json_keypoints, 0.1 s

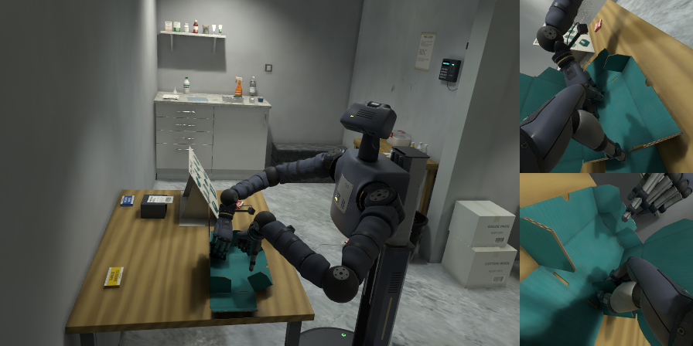R 555 -64 33, 25 1 -97, -3 100 0, 0, tips 18 41 123, 20 55 126, 5 49 124, -12 47 120, -25 48 109. L 472 92 109, 17 1 -99, -11 99 -1, 71, tips 15 12 123, 15 -104 124, 6 -43 75, -10 -40 66, -21 -39 60. Base. Camera 654 1284 861, -16 -93 -34, -99 14 8
{"right": {"points": [525.2, -65.1, 149.2, 555.3, -74.2, 33.0, 554.7, -54.3, 32.9], "thumb": [18.0, 41.3, 123.0], "index": [19.9, 55.2, 126.3], "middle": [4.6, 48.7, 123.8], "ring": [-11.5, 46.6, 120.3], "little": [-25.1, 48.1, 109.0]}, "left": {"points": [450.9, 91.1, 226.8, 466.5, 137.7, 108.2, 476.6, 47.3, 108.9], "thumb": [15.0, 12.2, 123.0], "index": [14.7, -104.0, 124.2], "middle": [6.0, -43.4, 74.6], "ring": [-10.1, -40.1, 65.8], "little": [-21.5, -38.6, 60.0]}, "base": [0.0, 0.0, 0.000]}

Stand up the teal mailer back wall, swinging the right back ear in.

{"right": {"points": [525.9, -64.3, 143.5, 554.7, -73.7, 26.9, 554.1, -53.7, 26.9], "thumb": [17.2, 63.7, 112.8], "index": [19.4, 33.7, 116.4], "middle": [4.2, 45.3, 121.8], "ring": [-11.5, 46.5, 120.3], "little": [-29.1, 48.4, 109.3]}, "left": {"points": [435.7, 104.5, 243.1, 461.4, 152.1, 126.7, 467.5, 61.2, 126.6], "thumb": [14.9, 11.4, 122.7], "index": [14.5, -105.4, 124.4], "middle": [5.8, -43.4, 75.4], "ring": [-10.2, -40.2, 65.7], "little": [-21.4, -39.1, 60.0]}}
